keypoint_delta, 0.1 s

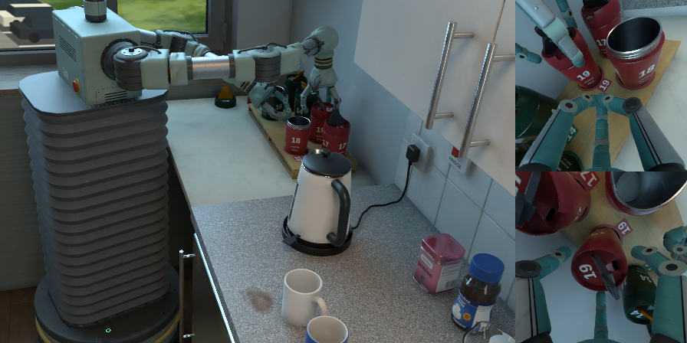R 273 822 1834, 12 99 3, -60 5 80, 98, tips 0 -57 147, 50 28 147, -50 28 147. L 153 866 1839, 79 53 -31, -32 -7 -94, 0, tips 0 1 145, 0 -9 145, -8 -3 147. Base. Camera 1827, 3 51 86, 100 -6 0

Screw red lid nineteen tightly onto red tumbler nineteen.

R497466498496500504502499497t500500500i500500500m500500500 L510513498488509483521476521t500484489i482518483m526513480
